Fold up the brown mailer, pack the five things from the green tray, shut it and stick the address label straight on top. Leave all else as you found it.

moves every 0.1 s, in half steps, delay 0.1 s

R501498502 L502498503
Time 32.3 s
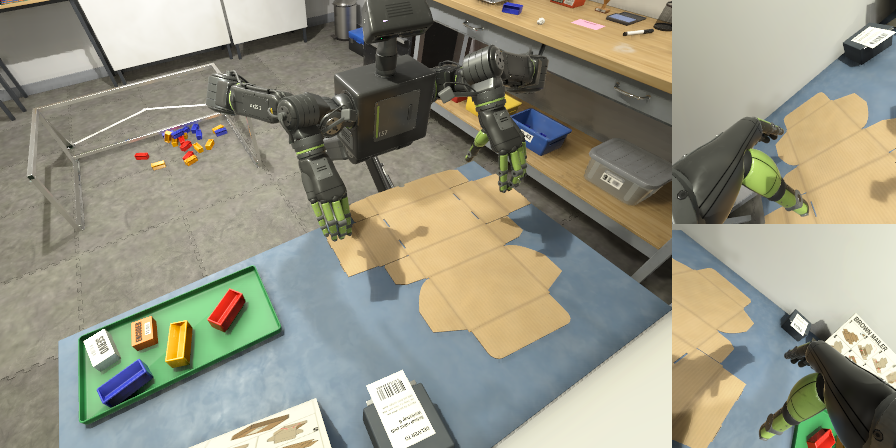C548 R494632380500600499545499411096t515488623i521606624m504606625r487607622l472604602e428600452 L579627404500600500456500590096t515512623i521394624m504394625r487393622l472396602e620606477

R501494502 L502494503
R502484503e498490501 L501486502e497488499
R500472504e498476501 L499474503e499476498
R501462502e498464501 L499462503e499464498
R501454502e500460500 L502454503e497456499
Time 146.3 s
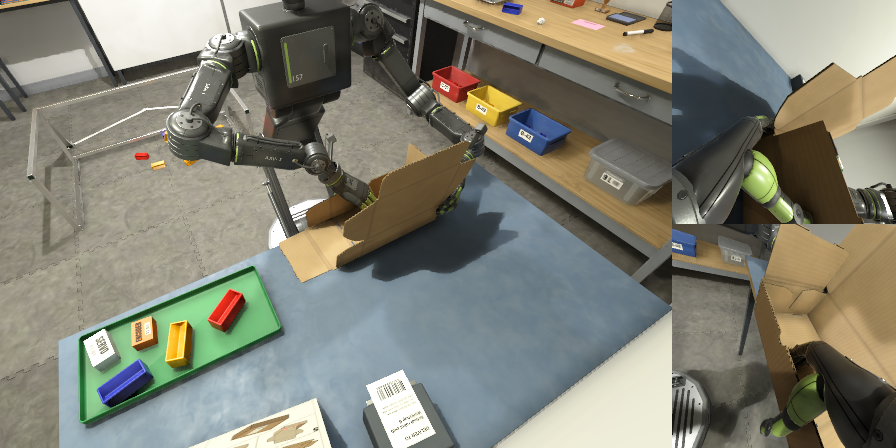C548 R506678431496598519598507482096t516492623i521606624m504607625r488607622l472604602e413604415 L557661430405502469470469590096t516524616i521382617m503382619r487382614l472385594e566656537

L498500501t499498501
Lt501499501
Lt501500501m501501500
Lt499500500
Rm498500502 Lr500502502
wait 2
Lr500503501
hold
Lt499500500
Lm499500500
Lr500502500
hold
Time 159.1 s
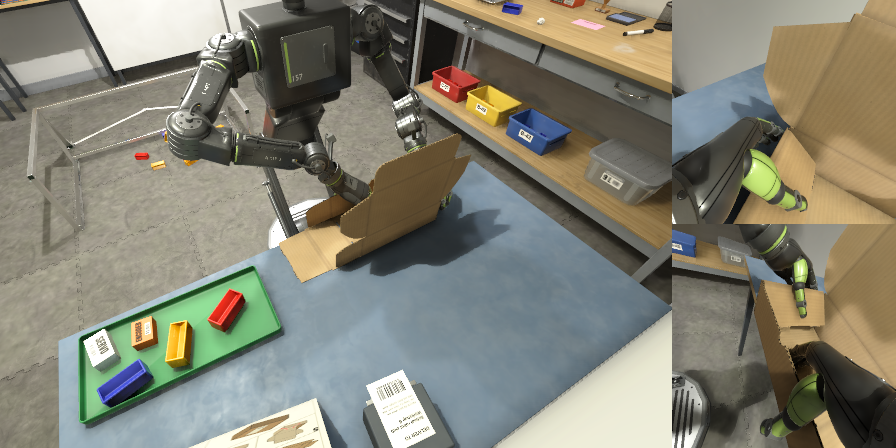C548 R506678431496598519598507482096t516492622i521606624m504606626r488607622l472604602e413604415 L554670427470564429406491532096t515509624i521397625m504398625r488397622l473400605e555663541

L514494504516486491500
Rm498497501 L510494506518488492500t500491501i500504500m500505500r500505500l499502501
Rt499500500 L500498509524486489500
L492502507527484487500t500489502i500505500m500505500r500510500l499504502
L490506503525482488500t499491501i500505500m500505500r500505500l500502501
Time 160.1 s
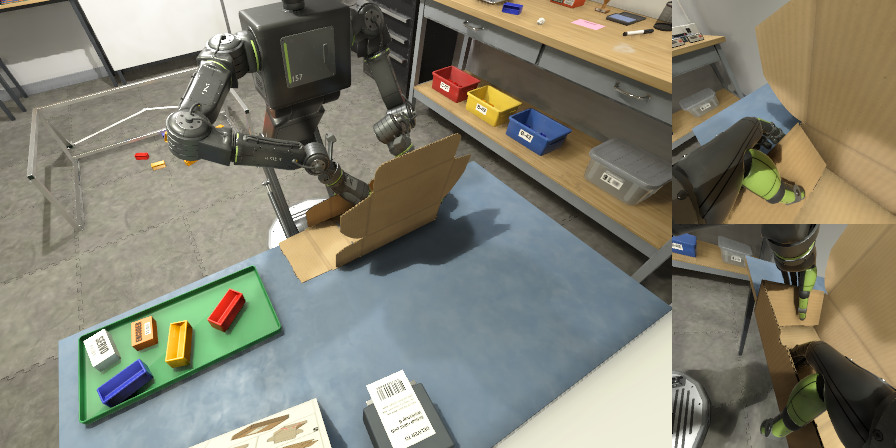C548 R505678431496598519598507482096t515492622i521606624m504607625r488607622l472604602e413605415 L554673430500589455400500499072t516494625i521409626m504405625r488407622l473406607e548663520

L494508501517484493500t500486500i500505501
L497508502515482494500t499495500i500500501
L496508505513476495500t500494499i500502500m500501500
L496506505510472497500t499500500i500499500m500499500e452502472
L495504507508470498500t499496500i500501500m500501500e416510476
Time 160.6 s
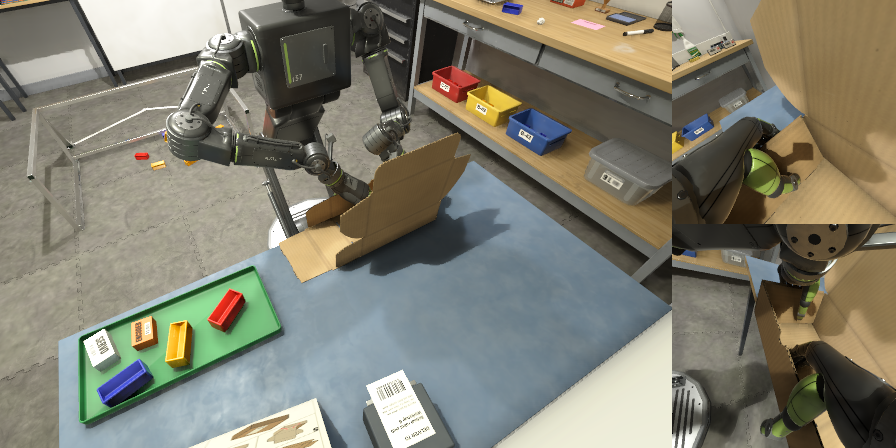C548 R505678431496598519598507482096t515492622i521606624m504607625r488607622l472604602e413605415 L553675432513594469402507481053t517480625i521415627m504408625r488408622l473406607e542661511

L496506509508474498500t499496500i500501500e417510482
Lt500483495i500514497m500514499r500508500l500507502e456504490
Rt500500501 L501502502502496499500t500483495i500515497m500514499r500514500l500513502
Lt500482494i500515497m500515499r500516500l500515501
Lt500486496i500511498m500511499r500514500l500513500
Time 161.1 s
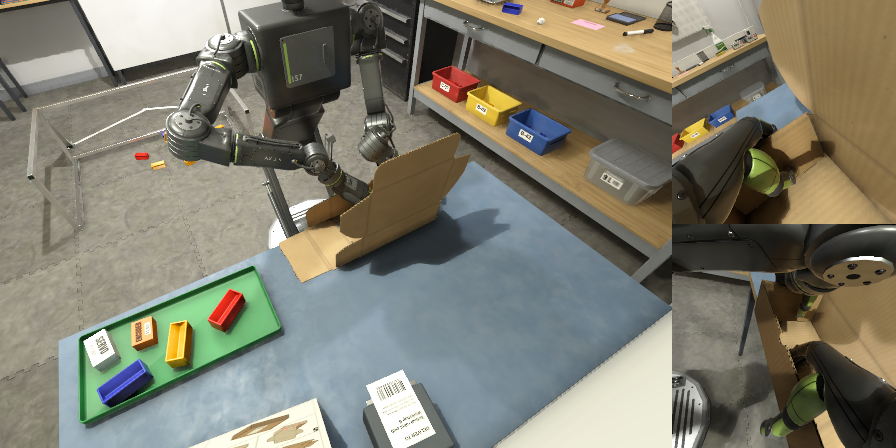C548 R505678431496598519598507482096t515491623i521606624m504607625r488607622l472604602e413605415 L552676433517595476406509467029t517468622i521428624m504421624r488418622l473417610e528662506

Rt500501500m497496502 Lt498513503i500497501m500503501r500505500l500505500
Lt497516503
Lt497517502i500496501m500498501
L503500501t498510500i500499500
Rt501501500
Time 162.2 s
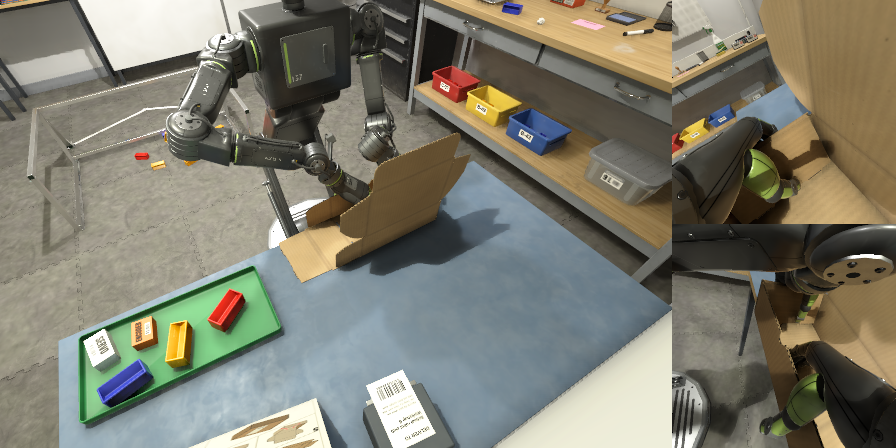C548 R505678431496598519598507482096t516493623i521606624m504607625r488607622l472604602e413605415 L552676433517595475406509467045t514486625i521426625m504427625r488426622l473425610e528662506

Lt500493500
Lt500494499
Lt500494499
Rm497495502
hold
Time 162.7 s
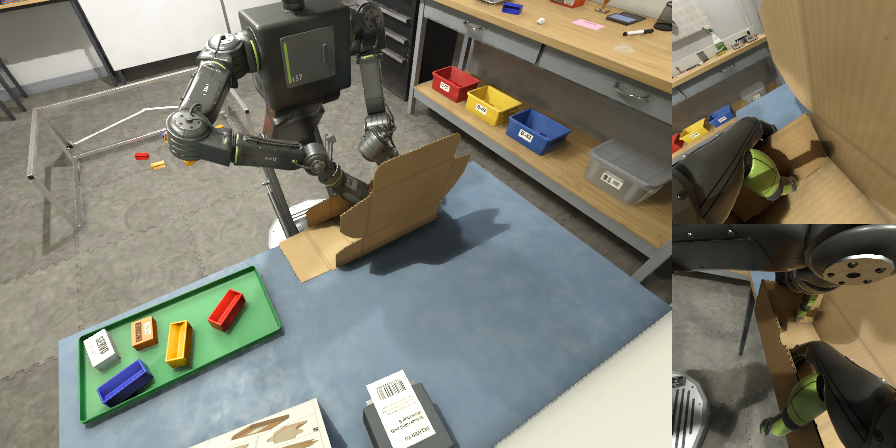C548 R505678431496598519598507482096t516492623i521606624m504607625r488607622l472604602e413605415 L552676433517595475406509467039t515480624i521426625m504427625r488426622l473425610e528662506

Lt501496500
Rm497495503
hold
Rt499501501
hold
Lt500497499
Rt499501500
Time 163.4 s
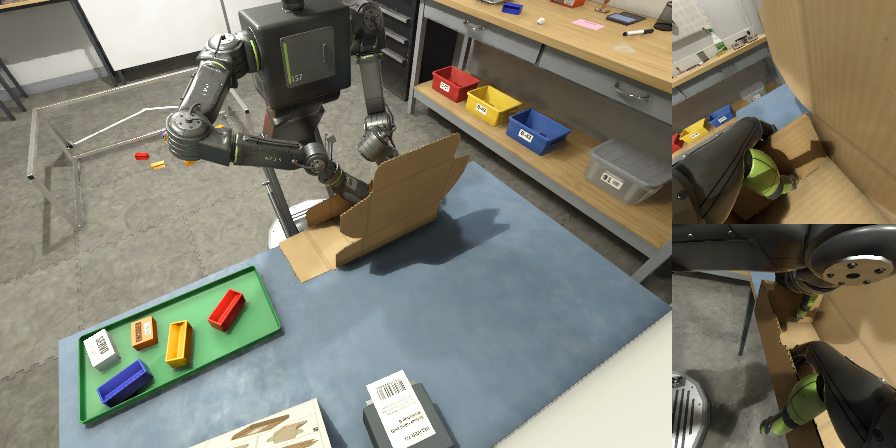C548 R505678431497598519598507482096t516492624i521606624m504607625r488607622l472604602e413605415 L552676433517595475406509467038t515479625i521426625m504427625r488426622l473425610e528662506

Rt499500499
hold
Rm498494502
Lt500498500
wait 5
Rt501500500
Rm497495501
Lt500498500
hold
Rt499500500
Rm497495502
hold
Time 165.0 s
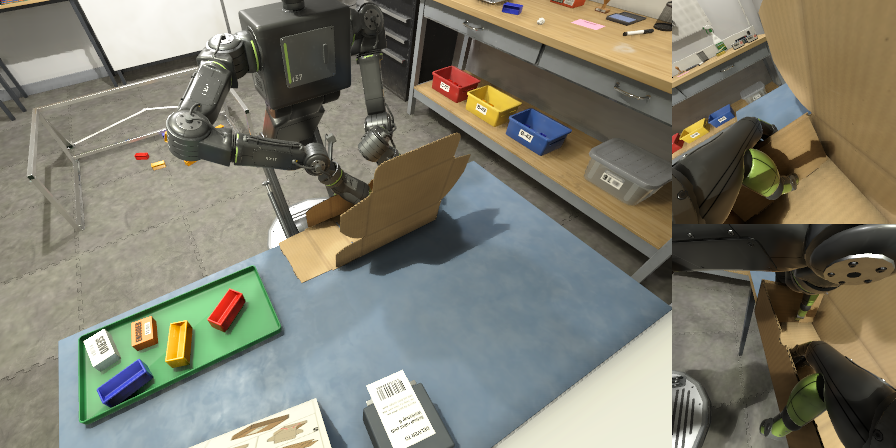C548 R506678431496598519598507482096t516492622i521606624m504607625r488607622l472604602e413605415 L552676433517595475406509467038t515479625i521426625m504427625r488426622l473425610e528662506

hold
hold
Rm497494503 Lt500499499
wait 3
Rm498495502
hold
Lt499498500
hold
hold
Lt500497500
Rt499500500
hold
Lt499498500
hold
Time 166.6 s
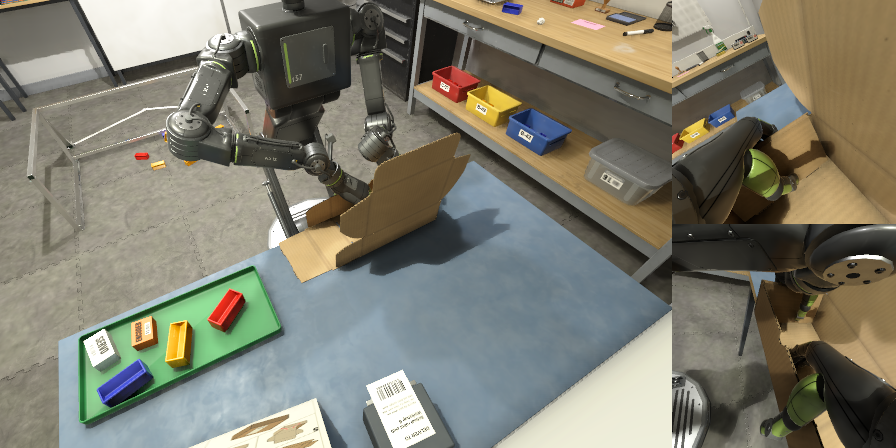C548 R506678431497598519598507482096t515492622i521606624m504606625r488607622l472604602e413605415 L552676433517595475406509467039t515480624i521426625m504427625r488426622l473425610e528662506

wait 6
Rm497495502
L504500500500510500500
L509504495503538501500t500497500e541508528
L513506495504550503500t500499500i500504500m500505500r500505500l500503500e563506536
L511504499504532503500e544502526
L507500501501510502500t500501500i500507500m500505500r500505500l500509500
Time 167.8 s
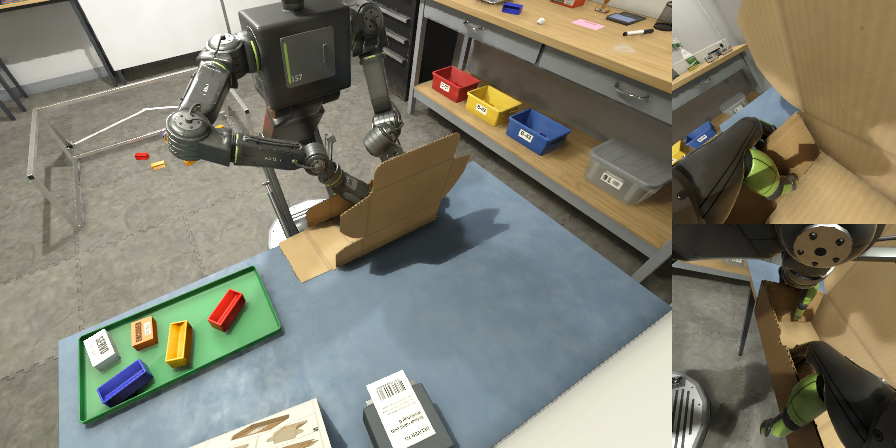C548 R506678431496598519598507482096t515492622i521606624m504606625r488607622l472604602e413605415 L554677432510596474401508490036t515480624i521429625m504429625r488429622l473426610e535663511

L505500502i500504500m500505500r500505500l500504500
L504500503t500499500i500499500m500505500r500505500l500505500
L504500503m500505500r500506500l500505500
L505500504m500505500r500506500l500505500
L504500503m500505500r500506500l500506500
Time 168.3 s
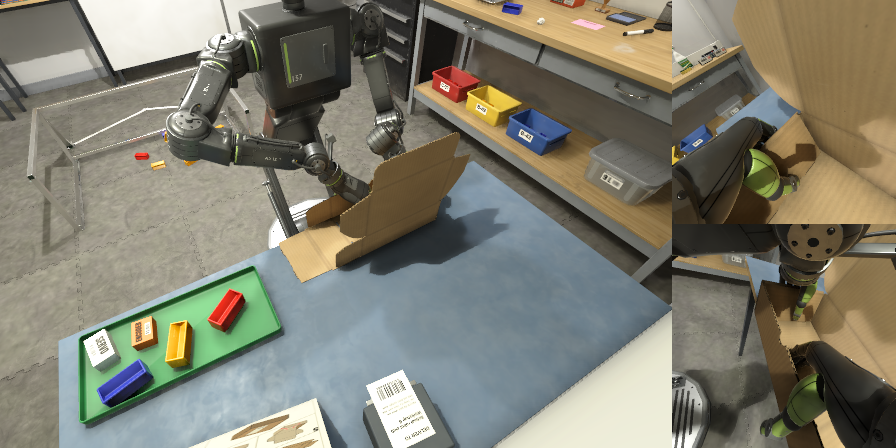C548 R506678431497598519598507482096t515492622i521606624m504606625r488607622l472604602e413605415 L554677432509596473401508492034t515482625i521430625m504437625r488437622l473435610e537663512

Lm500505500r500506500l500506500
Rm498496501 Lm500505500r500506500l500506500
Lm500505500r500506500l500506500
Lt500492499i500502500m500501499r500497500l500499500
Rt500501500 Lt501474494i500511497m500505497l500496499
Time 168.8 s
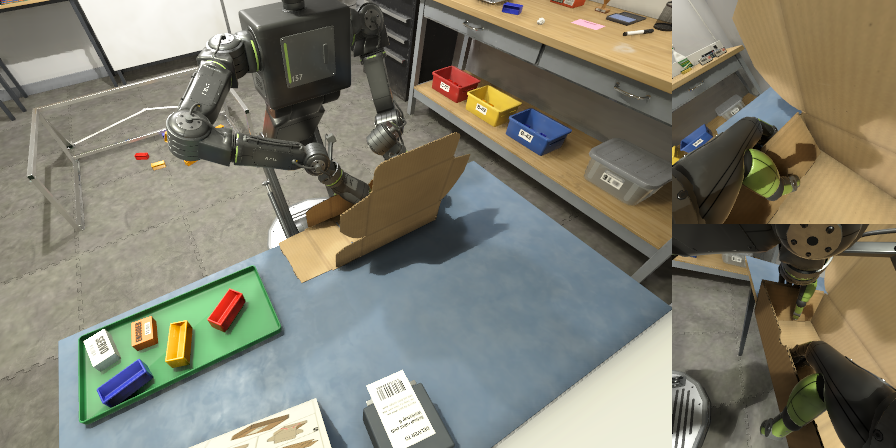C548 R506678431496598519598507482096t515492622i521606624m504606625r488607622l472604602e413605415 L555677433509596473401508492031t516482625i521430625m504443626r488446622l473444610e537663513

Rm498495502 Lt503463488i500517495m500508495
L503498501t503463486i500515495m501510494
L505494502t502462485i499517495m501512494
Rm498495503 L508490502t502464484i499520493m501514493
L506484503t501470486m500514493
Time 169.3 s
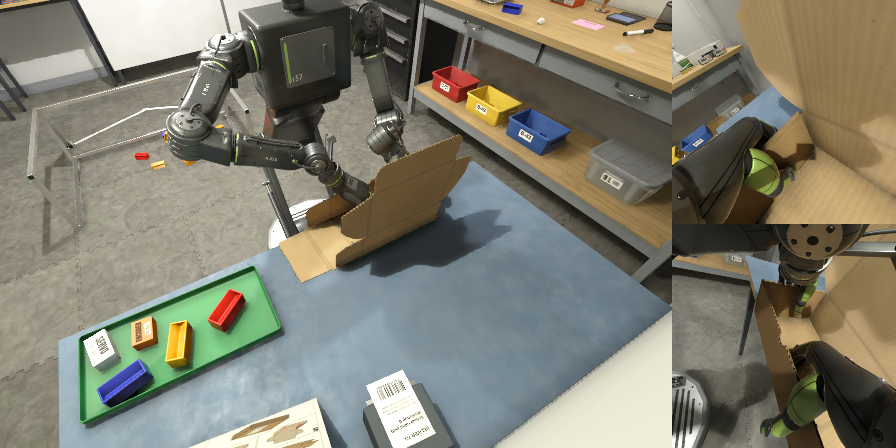C548 R506678431496598519598507482096t516492622i521606624m504606625r488607622l472604602e413605415 L555677433509596474401507492010t517465622i520437624m504444624r488441622l473439609e537663512

L504482503t501474487i500520492m501516493r500505500l500505500
L503478501t501473487i500521492m501516493r500506500
L501480502t501471486m503515494r500506499l500505500
Lt501468484i498522490m503516492r500505499l500505500
hold
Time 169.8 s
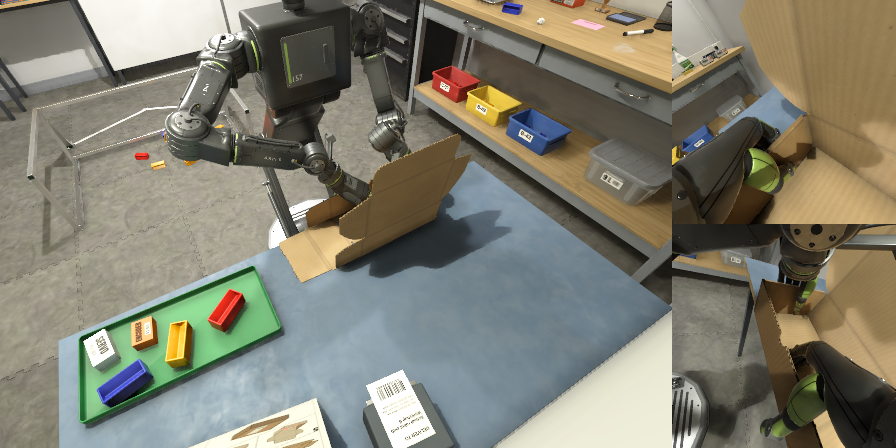C548 R506678431497598519598506482096t516492622i521606624m505606625r488607622l472604602e413604415 L556675433510596474401508492003t519463622i523441624m503450625r488447622l472445609e538663512

Lt500466483i497522490m503516491r500503500l500503500
Rm497497502
hold
Rm497497502
L497498502498502492500
L495508503497504481500
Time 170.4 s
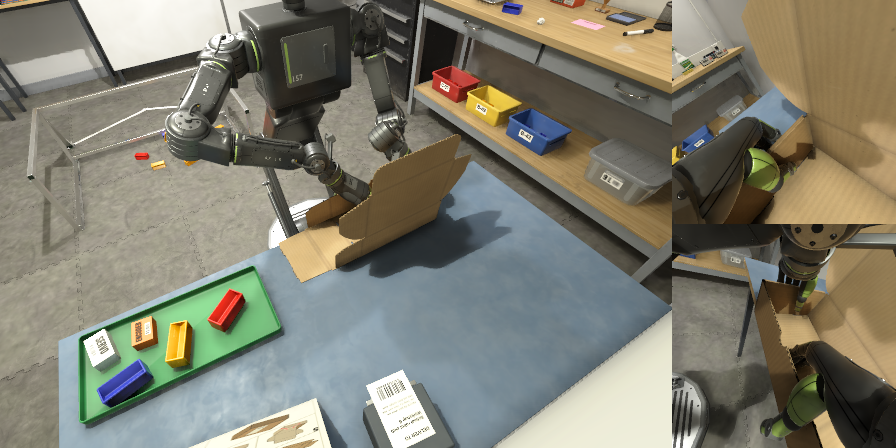C548 R506678431497598519598506482096t516492622i521606624m504606625r488607622l472604602e413604415 L556674433510596474401508492003t519464623i523442625m503451625r488451621l472449609e538663512

Rm497498502 L494514506495504475500t498466482i496522489m502517490
L492512507494504473500
L492516507495506475500
L492522507498506476500t497468484i496523489m501515491
Rt501500500 L495524507499504482500t497485494i497512495m501508496
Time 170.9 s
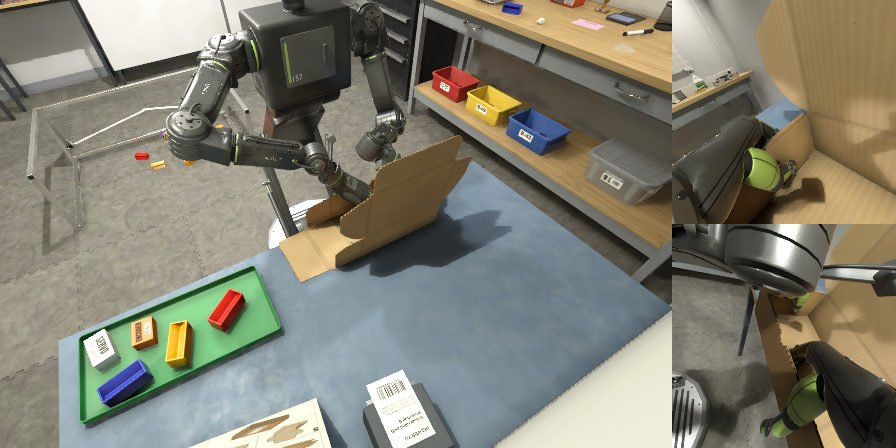C548 R506678431496598519598507482096t516492622i521606624m503607625r488607622l472604602e413604415 L555676433530590468405530494002t521462622i524440625m504451625r488451621l472449609e538665516

L497526506t499502501i500501500m500501500
Rm499497501 L498528505503502498500t498505501i501499500m499498500r500497500l500497500
L500530504t498506500i502498499m499497499r500495500l500495500
Rt499500500 L499532503t496510500i500494499m500483501r500486500l500488500
Rm499496502 L499532503498500497500t495510501i499493499m500485499
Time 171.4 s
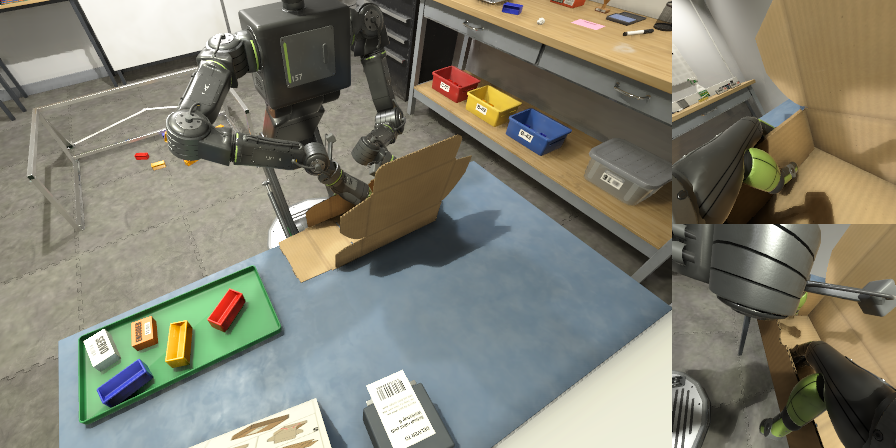C548 R505678431496598519598507482096t517492622i521606624m503608625r488607622l472604602e413605415 L555678434534589469406535496011t521466623i524436625m504447625r488447621l472445609e538665518

Rm499495502 L502532503t496504502i498494500m500491500r500490500l501490500e505504513
Lt497500501i498500500m500499499l501494500
Li498505500
Rm500494502
hold
